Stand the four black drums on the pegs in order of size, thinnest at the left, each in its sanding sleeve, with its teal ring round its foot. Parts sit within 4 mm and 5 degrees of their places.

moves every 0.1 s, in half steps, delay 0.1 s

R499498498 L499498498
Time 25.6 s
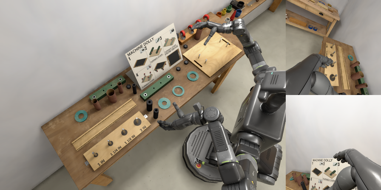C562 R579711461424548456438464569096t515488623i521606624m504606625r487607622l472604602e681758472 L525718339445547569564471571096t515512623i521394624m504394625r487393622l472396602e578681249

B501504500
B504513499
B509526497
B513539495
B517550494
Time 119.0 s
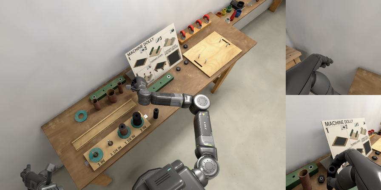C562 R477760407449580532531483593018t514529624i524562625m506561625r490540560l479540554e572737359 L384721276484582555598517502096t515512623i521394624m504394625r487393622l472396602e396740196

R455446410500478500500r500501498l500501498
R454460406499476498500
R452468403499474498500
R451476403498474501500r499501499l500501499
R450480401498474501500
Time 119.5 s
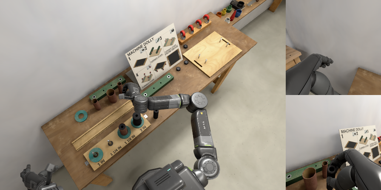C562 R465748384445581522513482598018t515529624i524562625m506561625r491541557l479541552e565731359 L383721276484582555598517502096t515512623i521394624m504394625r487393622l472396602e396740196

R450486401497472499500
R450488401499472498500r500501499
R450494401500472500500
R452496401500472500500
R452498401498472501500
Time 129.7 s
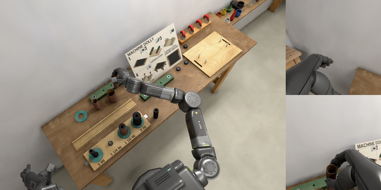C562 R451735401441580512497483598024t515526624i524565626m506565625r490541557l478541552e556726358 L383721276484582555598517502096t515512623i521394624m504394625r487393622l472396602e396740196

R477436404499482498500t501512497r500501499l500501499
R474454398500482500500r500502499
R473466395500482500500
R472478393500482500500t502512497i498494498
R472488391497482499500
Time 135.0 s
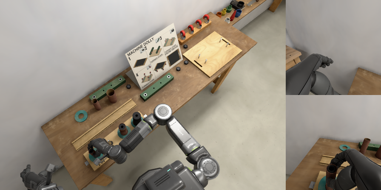C562 R423771303448583480448488584024t515527624i525566626m506565625r490543556l478542551e521736344 L383721276484582555598517502096t515512623i521394624m504394625r487393622l472396602e396740196

R502498499t500499500i499501500m500501500
R502494499t500498500i500502500m500502500
R502480499t500498500i500502500m500503500
R503462503t500497500i500503500m500503500
R508440514t500492500i500508500m500509500r500499504l500498503
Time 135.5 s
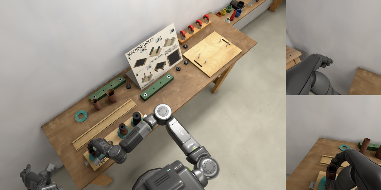C562 R423770303448583480448488584029t516524624i524568626m506567625r490543556l478542551e521735344 L383721276484582555598517502096t515512623i521394624m504394625r487393622l472396602e396740196

R513428529500502500500t499488500i500513500m500514500l500499503e519468512
R520430559500504500500t499484500i500517500m500517500r500498507l500499503
R527446584501506502500t500483500i500518500m500518500l501498504
R533464605501508502500t500488500r500501503
R537476608501508502500i500506499r500500502l501499503
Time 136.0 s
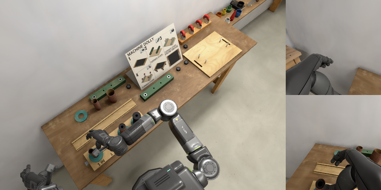C562 R426755314447583481450487586065t515507625i524587626m506587625r490541563l478540555e528728348 L383721276484582555598517502096t515512623i521394624m504394625r487393622l472396602e396740196

R537488608501510502500r500500502
R536494606501510504500r500499502l500500502
R535500609503510503500
R535504609503510501500l500500502
R537508610501510502500
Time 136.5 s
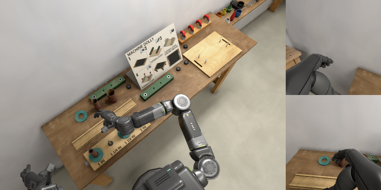C562 R434752341444582486457486589078t515500625i524593625m506593625r490541565l478539559e545729356 L383721276484582555598517502096t515512623i521394624m504394625r487393622l472396602e396740196

R537510608501510502500
R537512608501510504500
R536512606501512504500
R536516606501510502500
R536516606503510501500
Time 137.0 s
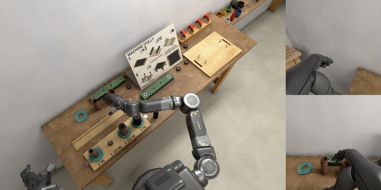C562 R443755368442581492465484592078t515500625i524593625m506593625r490541566l478539560e558732359 L383721276484582555598517502096t515512623i521394624m504394625r487393622l472396602e396740196

R534518607503508501500
R534518601501508502500
R530516585501506502500
R523510562501504502500
R513504534
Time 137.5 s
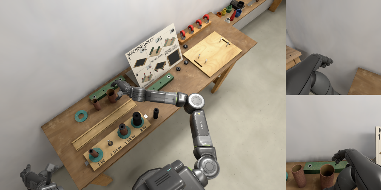C562 R451760394441581496471483594078t515500625i524593625m506593625r490541566l478539560e564736359 L383721276484582555598517502096t515512623i521394624m504394625r487393622l472396602e396740196

hold
hold
hold
R491514499
R480528499
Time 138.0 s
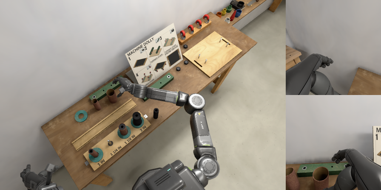C562 R452761398440580497472483594078t515500625i524593625m506593625r490541566l478539560e565736359 L383721276484582555598517502096t515512623i521394624m504394625r487393622l472396602e396740196

R471542498
R469542497
R469542497
R473536497
R480526497
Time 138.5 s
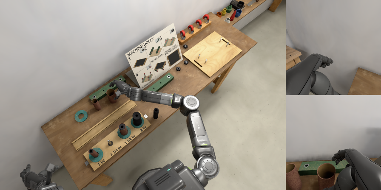C562 R445771398441580497472483594078t515500625i524593625m506593625r490541566l478539560e558741358 L383721276484582555598517502096t515512623i521394624m504394625r487393622l472396602e396740196

R489518498
R496508500
hold
hold
hold
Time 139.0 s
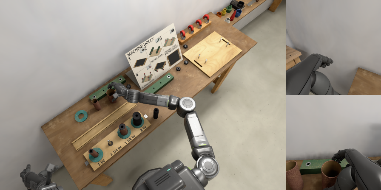C562 R441775398441580497472483594078t515500625i524593625m506593625r490541566l478539560e555743358 L383721276484582555598517502096t515512623i521394624m504394625r487393622l472396602e396740196

Rt500505500i500493500m500494500
Rt500510500i500488500m500489500
Rt500511500i500487500m500488500
Rt500511500i500487500m500488500
Rt500510500i500495500m500490500
Rt500498500i500501500m500495500
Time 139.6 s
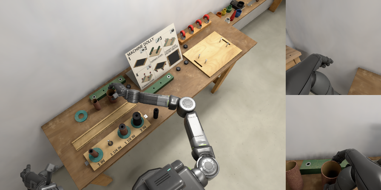C562 R441775398441580497472483594053t515511625i524579625m506579625r490541566l478539560e555743358 L383721276484582555598517502096t515512623i521394624m504394625r487393622l472396602e396740196

Rt500500499i499499500m500500499
Rt500505499i499496500m500498499r500500499l500500499
R502498499t501511499i499494499m500497499r500500497l501500497
Rt501512499i500494499m500495499
R502486499t501513499i500493499m500494499r500500497l501501497
R504466499m500494499r500500497l501501497
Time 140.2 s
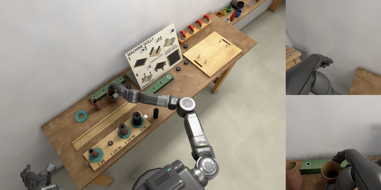C562 R441775398441580497472483594051t515512624i524578625m506577625r490541563l479539557e554743358 L383721276484582555598517502096t515512623i521394624m504394625r487393622l472396602e396740196

R512436491500498500500
R525414480500494500500r500500497l500500498
R539404466502488499500
R551408453501484497500r500501497l500500498
R562420442499480498500
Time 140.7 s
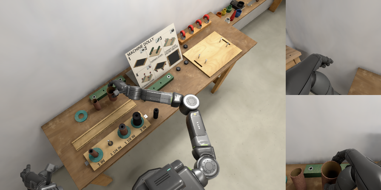C562 R445760394441580495468482593050t515512624i524577625m506576625r490540559l479540554e559736359 L383721276484582555598517502096t515512623i521394624m504394625r487393622l472396602e396740196

R570430437499480498500
R574438431499478498500r499501498l500501499
R578444428499478498500
R579454425497478499500e581480489
R582460424497480499500r500501499l500501499
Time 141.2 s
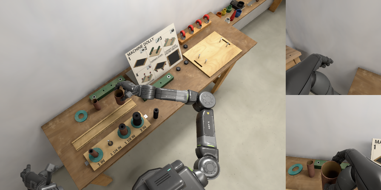C562 R462743378444581486453483587050t515512624i524577625m506576625r490542556l479541552e577729359 L384721276484582555598517502096t515512623i521394624m504394625r487393622l472396602e396740196

R582468422499480498500
R582478422499482498500
R571494433499486498500
R555508447499490498500
R533514468497492499500
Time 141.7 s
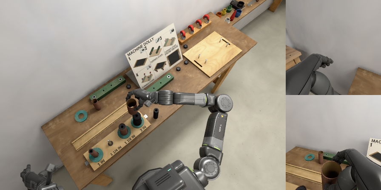C562 R481737359447582478441483579050t515512624i524577625m506576625r490543556l478542551e596727354 L384721276484582555598517502096t515512623i521394624m504394625r487393622l472396602e396740196

R516510485
hold
hold
R500498500
hold
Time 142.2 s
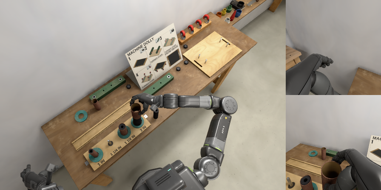C562 R485739355449582475438484577050t515512624i524577625m506576625r490543556l478542551e601728352 L384721276484582555598517502096t515512623i521394624m504394625r487393622l472396602e396740196

hold
hold
R501498502
hold
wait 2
R503510501498500501500
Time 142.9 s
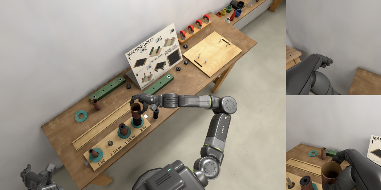C562 R485739355449582475438485577050t515512624i524577625m506576625r490543556l478542551e601728353 L384721276484582555598517502096t515512623i521394624m504394625r487393622l472396602e396740196

R503520501496500501500
R503524501
R503524501
R502534499
R502550499
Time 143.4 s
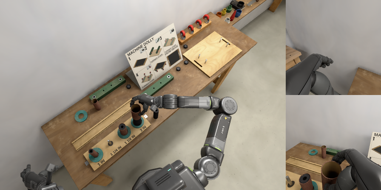C562 R485744356448581473438486577050t515512624i524577625m506576625r490543556l478542551e602730352 L384721276484582555598517502096t515512623i521394624m504394625r487393622l472396602e396740196

R502566499e511520496
R502576499e511524496
R502580499e511526496
R502578499
R502560499
